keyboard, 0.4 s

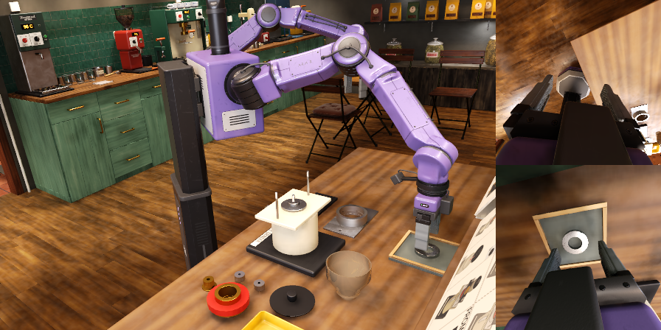R 393 575 862, 0 100 0, -62 0 -78, 74. L 393 379 1604, 0 100 0, 32 0 -95, 94. Base. Camera 633, -3 38 93, 100 8 0

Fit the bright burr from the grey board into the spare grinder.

R> f1
